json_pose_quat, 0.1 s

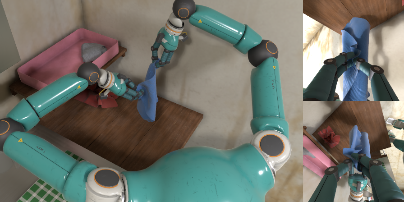R 502 -32 1197, 15 33 -93, -94 -23 -23, 0, tips 0 -1 145, 12 2 147, -12 6 147. L 482 40 1092, 19 -73 -65, 98 7 21, 0, tips 0 5 146, 12 -6 148, -12 -5 147. Base. Camera -356 243 1848, 70 -22 -68, -28 -96 2
{"right": {"position": [0.502, -0.032, 1.197], "rotation": [0.179, -0.784, 0.593, 0.041], "gripper": 0.000, "thumb": [0.000, -0.001, 0.145], "index": [0.012, 0.002, 0.147], "middle": [-0.012, 0.006, 0.147]}, "left": {"position": [0.482, 0.040, 1.092], "rotation": [0.361, 0.649, 0.637, -0.206], "gripper": 0.000, "thumb": [0.000, 0.005, 0.146], "index": [0.012, -0.006, 0.148], "middle": [-0.012, -0.005, 0.147]}, "base": [0.000, 0.000, 0.000]}

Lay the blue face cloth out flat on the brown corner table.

{"right": {"position": [0.504, -0.051, 1.186], "rotation": [0.176, -0.735, 0.655, 0.014], "thumb": [0.000, 0.016, 0.135], "index": [0.012, -0.012, 0.140], "middle": [-0.012, -0.008, 0.140]}, "left": {"position": [0.504, 0.045, 1.097], "rotation": [0.355, 0.687, 0.613, -0.163], "thumb": [0.000, -0.016, 0.135], "index": [0.012, 0.011, 0.140], "middle": [-0.012, 0.010, 0.140]}}
